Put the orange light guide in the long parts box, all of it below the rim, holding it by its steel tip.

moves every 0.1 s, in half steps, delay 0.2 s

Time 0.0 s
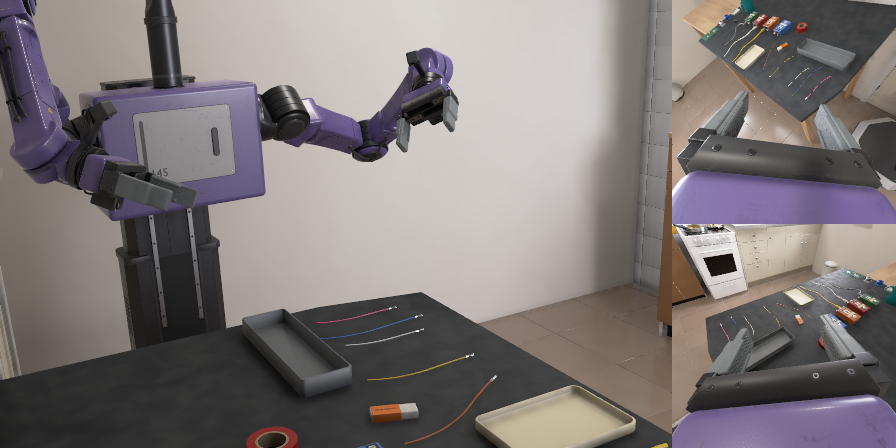C515 R443556497592533479486479403094e364480561 L541554591483552416418540542094e517571699

hold
R500504500 L500504500
R500514500e500516500 L500514500e500516500
R500532500e500532500 L500532500e500532500
R500550500e500548500 L500548500e500548500
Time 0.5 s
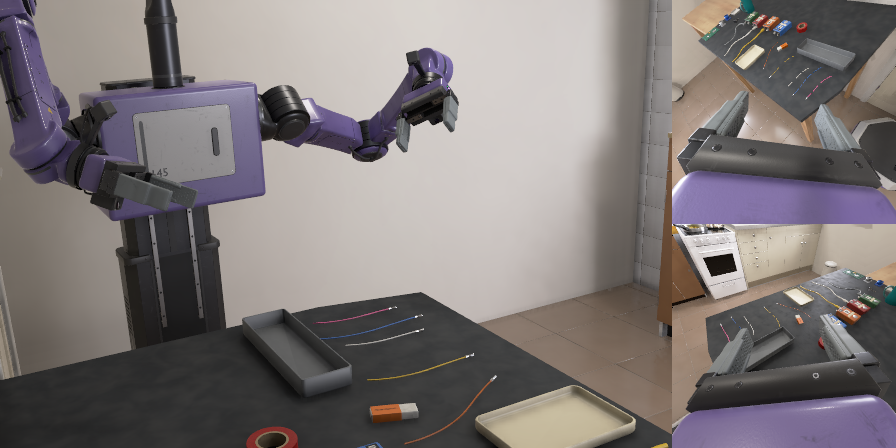C515 R443557497592533479486479403094e364480560 L541554591483552416418540542094e517572699

R500564500e502558494 L500562500e496558502
R500566500e500560493 L500566500e496560502
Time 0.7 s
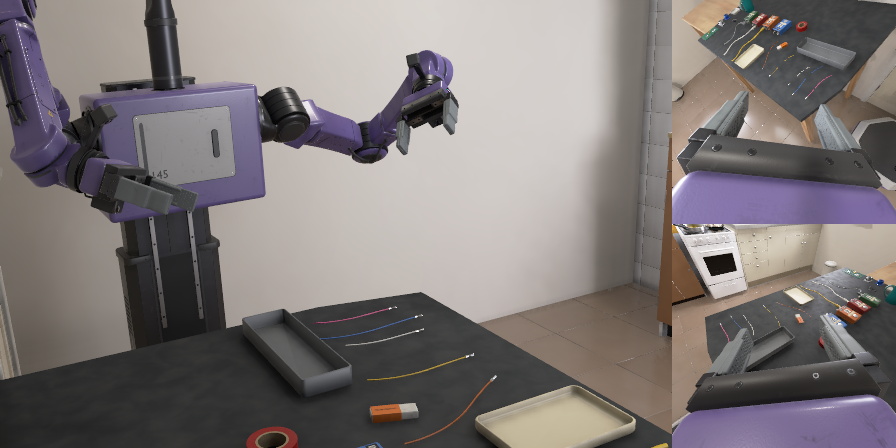C515 R443559497592533479486479403094e364483560 L541557591483552416418540542094e517575699

R500564500e500560493 L500566500e496560502
R500558500e499556497 L498560499e499558502
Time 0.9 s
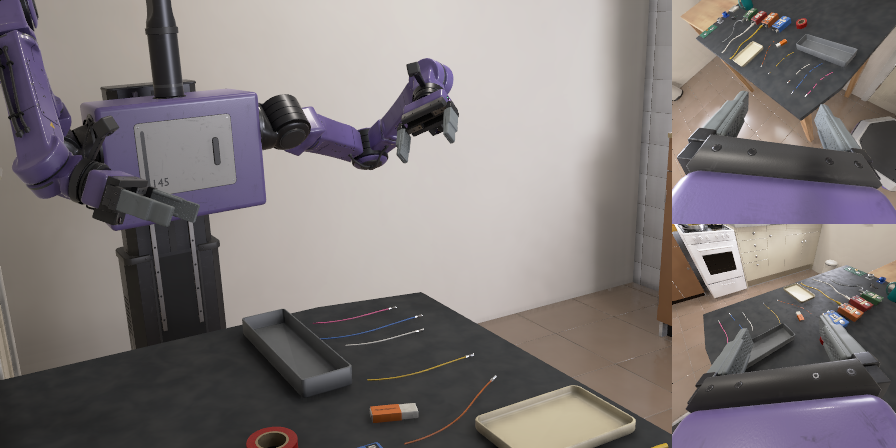C515 R443565497592533479486478403094e364488560 L541562591483552416418540542094e517580699

R500554500e500556500 L498556499e500556500
R500554500e500556500 L500554500e500556500
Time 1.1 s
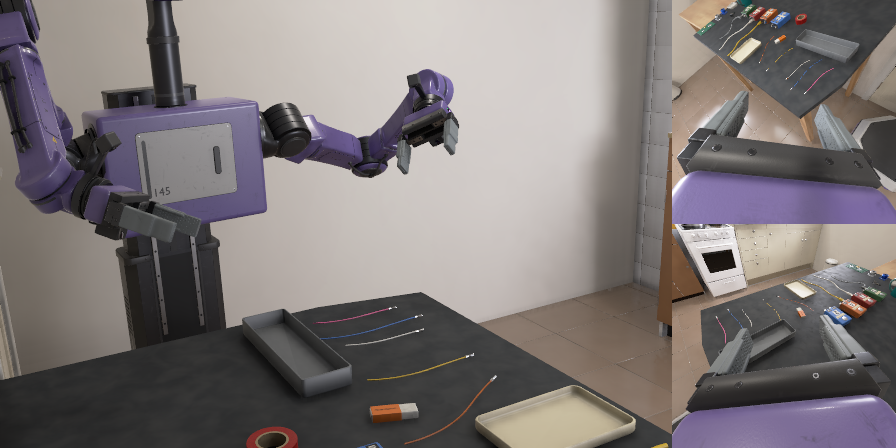C515 R443570497592533479486479403094e364493559 L541567591483552416418540541094e517585699

R500554500e499556502 L500554500e500554500
R500554500e501556503 L500554500e501554498
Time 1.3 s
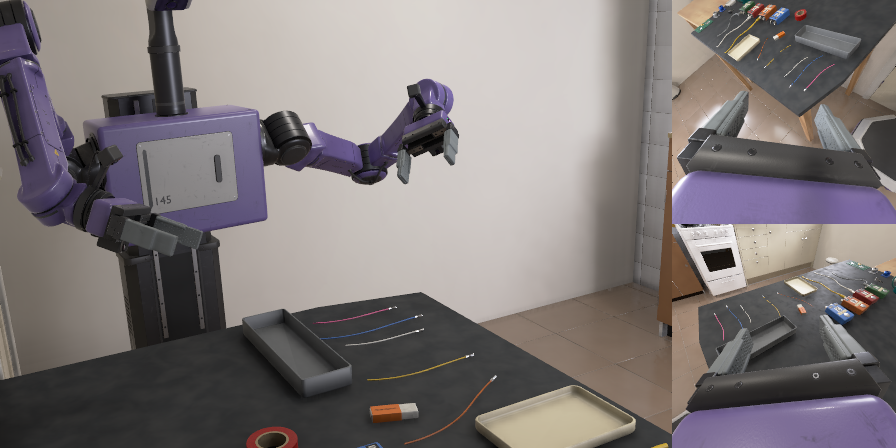C515 R443574497592533479486479403094e364498559 L540572590483552416418540541094e517589699

R500552500e501556503 L500552500e503554499
R500546500e500552507 L500546500e504552498
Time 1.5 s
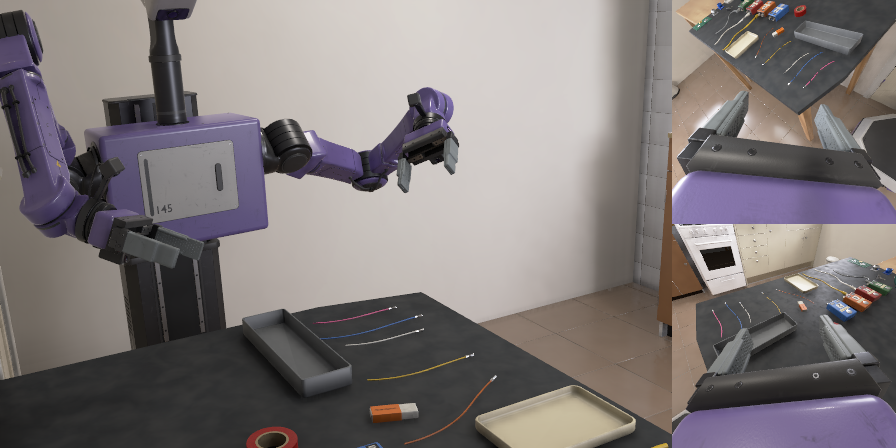C515 R443580497592533479486479403094e364502559 L541578590483552416418540541094e517594699

R500532500e499542509 L500532500e505542496
hold
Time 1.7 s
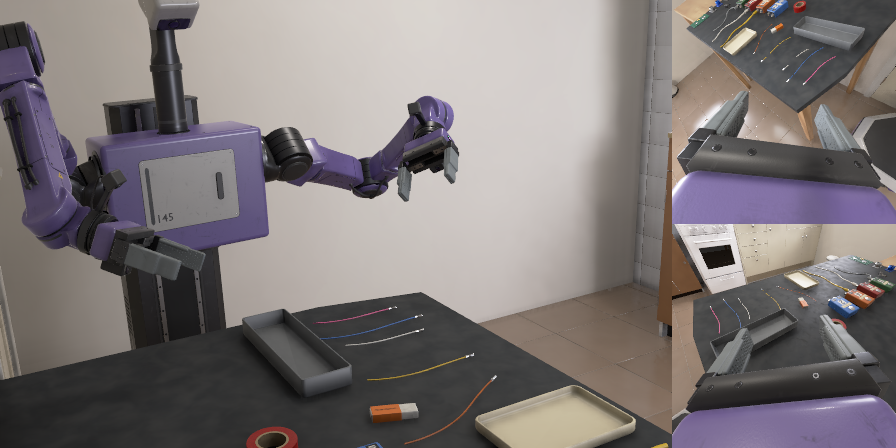C515 R443583497592533479486479403094e364507560 L541581590483552416418540542094e517598699

hold
hold
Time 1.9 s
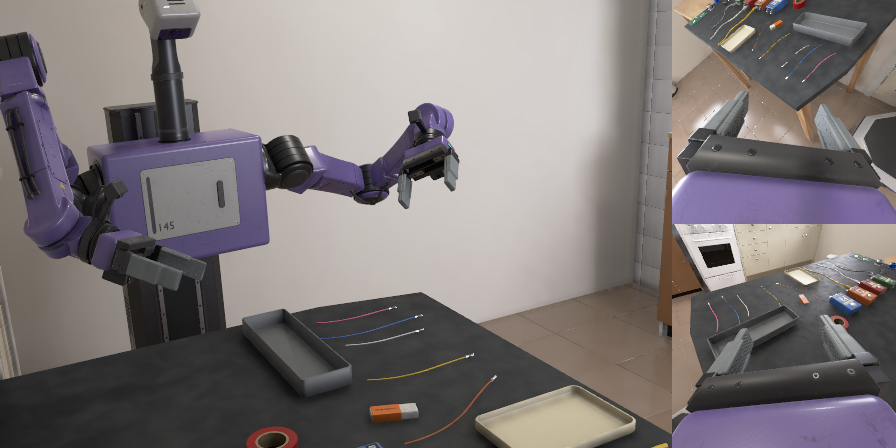C515 R443586496592533479486479403094e364509561 L541583590483552416418540542094e518601699

hold
L502506475503496502500
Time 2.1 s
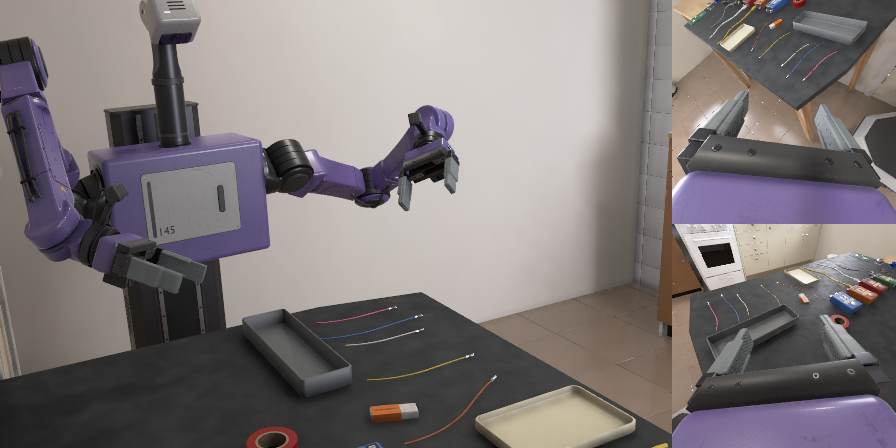C515 R443586497592533479486479403094e364509561 L541584590483552416418540541094e518601699

L504510446506492506500
L507516407509488508500
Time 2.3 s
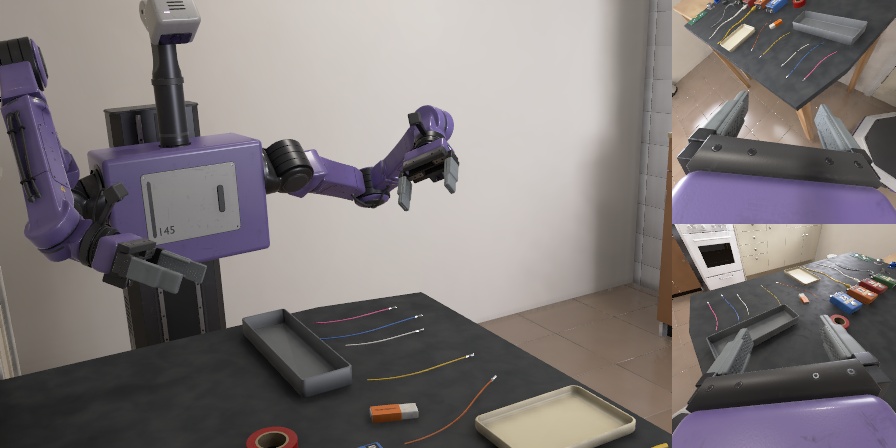C515 R443586497592533479486479403094e364509561 L541584589484553417418539541094e518601698

R498502499 L511522379510484511500
L513526361511480512500
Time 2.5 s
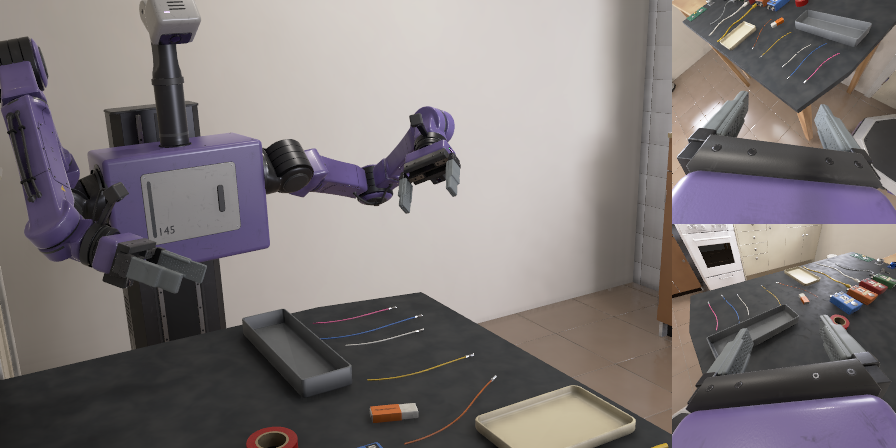C515 R443586497592533479486479403094e364509561 L541585584484554417416537540094e522597696

L514528352513478513500
L513528349513476513500
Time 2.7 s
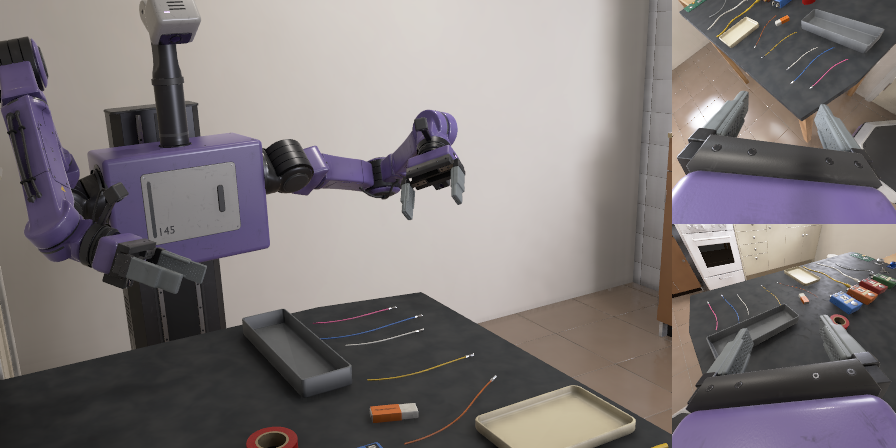C515 R443586497592533479486479403094e364509561 L542587573486556419413532537094e528590691

L513530349512476515486
L513532349510476514500
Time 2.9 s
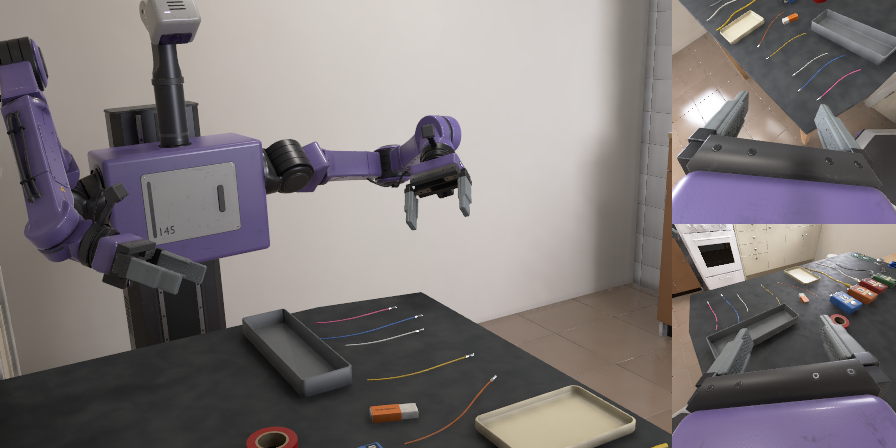C515 R443586497592533479486479403094e364509561 L543589561489559420410527533094e534580684

L513534349510474514484
L513536349510474511500
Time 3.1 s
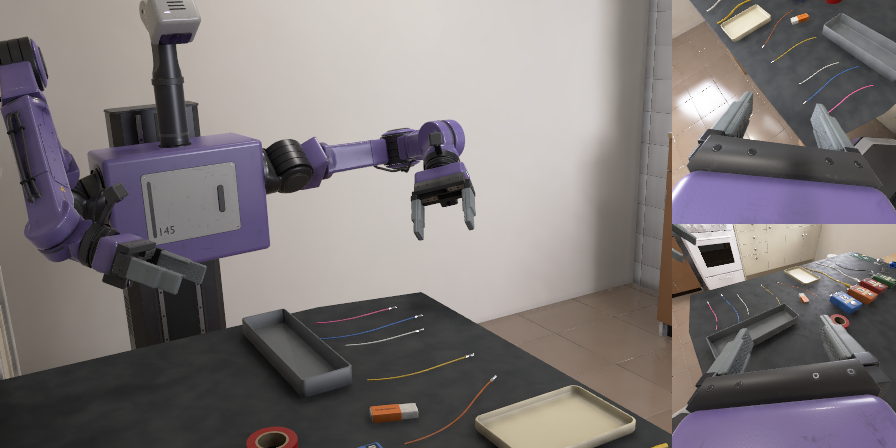C515 R443586497592533479486479403094e364509561 L544592549491562422407522528080e538568674

L512536348510474511487
L512540348510476511500
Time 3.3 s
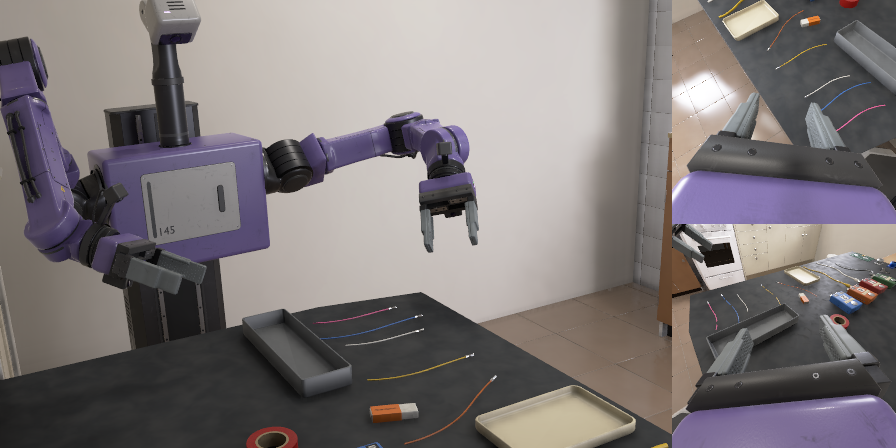C515 R443586497592533479486479403094e364509561 L546594537494564423404518522067e539559662

L512542348509474513487
L510548350509474513500
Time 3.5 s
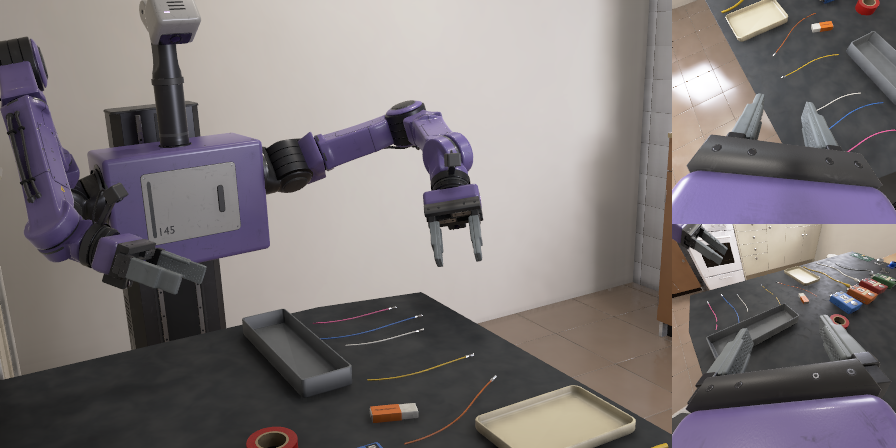C515 R443586497592533479486479403094e364509561 L547597524497566425402514516054e539554649

L511550353507474512500
L509554368505480508500
